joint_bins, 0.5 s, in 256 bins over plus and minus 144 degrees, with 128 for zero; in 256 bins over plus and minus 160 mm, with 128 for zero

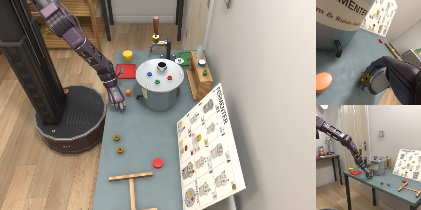R joints 50 38 -121 50 -147 39 -47, 448 -409 766, 0 0 -100, 50 -87 0, 19, tips 13 22 104, 19 54 105, 5 52 105, -8 34 50, -18 33 46. Torso joints 839. Base. Camera 605 -1214 1722, 2 65 -76, 100 -2 1

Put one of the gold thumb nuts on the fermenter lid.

136 138 126 146 121 132 126 14 128 128 128 128 128 128 128 128 128 128 128 127 128 128 127 128 128 128 128
